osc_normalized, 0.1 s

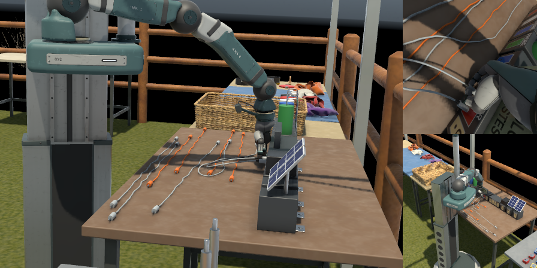R -12 612 25, 54 -16 -82, -75 36 -56, 0, tips 18 36 105, 19 57 107, 6 45 62. Base. Camera 1726 -30 498, -95 24 -21, 23 97 4

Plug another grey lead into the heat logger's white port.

[0.007, 0.013, 0.001, 0.000, 0.000, 0.000, 1.00, 0.000, 0.000, 0.000, 0.000, 0.000, 0.000, 0.000, 0.000, 0.000, 0.000, 0.000, 0.000]
